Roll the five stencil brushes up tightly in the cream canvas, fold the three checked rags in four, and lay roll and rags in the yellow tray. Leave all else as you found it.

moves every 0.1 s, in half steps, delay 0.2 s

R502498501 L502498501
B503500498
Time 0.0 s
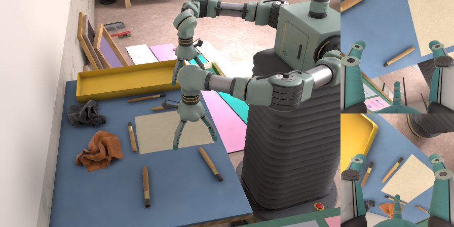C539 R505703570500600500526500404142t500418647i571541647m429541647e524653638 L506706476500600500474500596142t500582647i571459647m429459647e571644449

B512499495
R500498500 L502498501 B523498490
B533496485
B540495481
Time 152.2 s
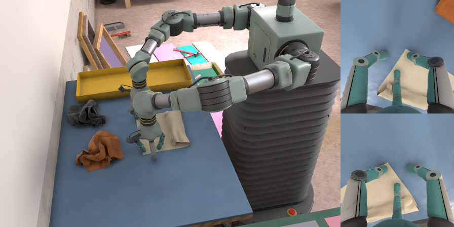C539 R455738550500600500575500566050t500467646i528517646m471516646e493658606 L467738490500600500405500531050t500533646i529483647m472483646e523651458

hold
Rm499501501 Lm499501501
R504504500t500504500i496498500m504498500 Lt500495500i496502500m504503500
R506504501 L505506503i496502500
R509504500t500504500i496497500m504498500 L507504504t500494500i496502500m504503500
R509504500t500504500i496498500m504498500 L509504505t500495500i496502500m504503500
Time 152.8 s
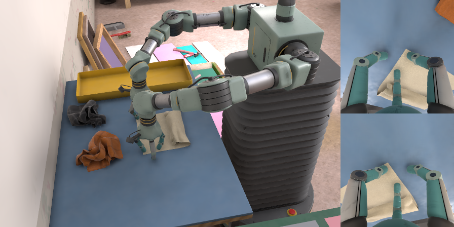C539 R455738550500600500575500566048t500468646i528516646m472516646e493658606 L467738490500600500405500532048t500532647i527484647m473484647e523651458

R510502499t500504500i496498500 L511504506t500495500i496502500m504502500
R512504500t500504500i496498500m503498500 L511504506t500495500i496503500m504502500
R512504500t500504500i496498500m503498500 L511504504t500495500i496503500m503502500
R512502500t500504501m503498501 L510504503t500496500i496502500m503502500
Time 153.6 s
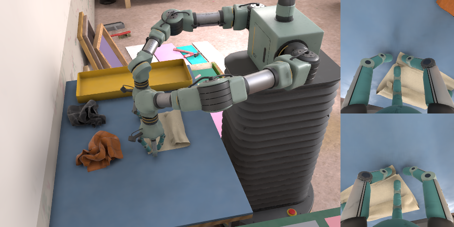C539 R458738549500600499575501566028t500478647i520511647m481511646e493657607 L469738492500600500405500531025t500519646i518490646m482490646e524650457

R512504500t500505500i495498500 L511504506t500496501i496502500m503501501
R512504500t500505500i495498500m504498500 L511504506t500496501i496502500m503501501
R512504500t500505500i495498500 L511504506t500496500i496502500m503502500
R511502501t500504500i496498500m503498500 L511504504t500495500i496502500m503502500
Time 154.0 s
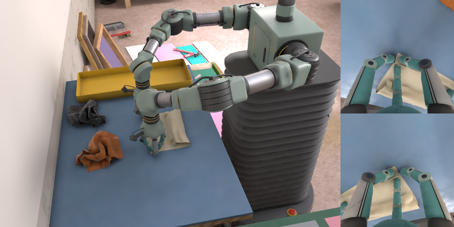C539 R459738549500600499575501566017t500484646i515508647m485508646e493657607 L470738493499600500405500532014t500514646i513493646m486492646e524650457

R511502501t500504500i496498500m503498500 L511504504t500496500i496502500m503502500
R511504501t500504500i496498500m503498500 L511504504t500496500i496502500
R509504500t500504500i496498500m503498500 L509504505t500499500i495502500m503502500
Rt500502500i496498500m504498500 Lt500501500i495503500m504502500
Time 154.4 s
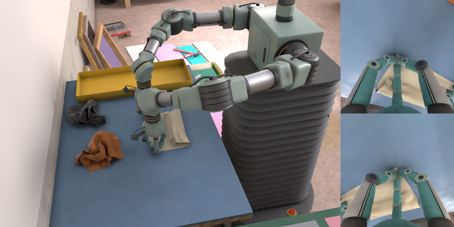C539 R460738548500600499575501566006t500490646i510505646m489506646e493657607 L471738494499600500405500532005t500508646i509495647m490494646e524650457

Rt500499500i495497500 Li499500499m504503500
R504504502i494497500m505497500 L505504503i499500499m505503500
Ri499500499m505497500 Lm504502499
Rm506497499 Lt500493497i490505495m508504495
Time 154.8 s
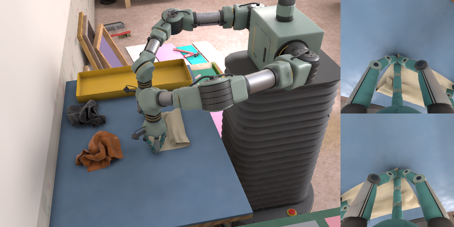C539 R461738548500600500575501566003t500490647i508504648m492505647e493657607 L472738494500600499405500531004t500510647i509496648m491495647e524649457

Rt500504498i493497497m505498497 Lt500487493i482509490m514508490
Rt500510495i485492492m511494492 Lt500483490i478511485m519511485
Rt500515492i479489487m518490487 Lm519511486
Rt500517491i478488485m520489486 Lt500484491
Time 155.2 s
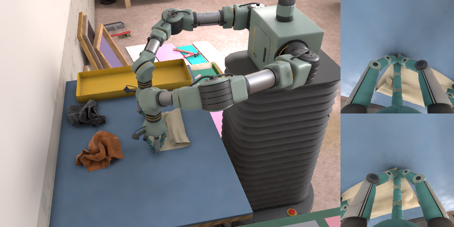C539 R461738548500600500575500566001t500489647i507503647m494503647e493657607 L472738494500600500405500532002t500510647i508496647m493496647e524649457

Ri479488485
hold
R504500502 L503500499
R504496502 L503496499
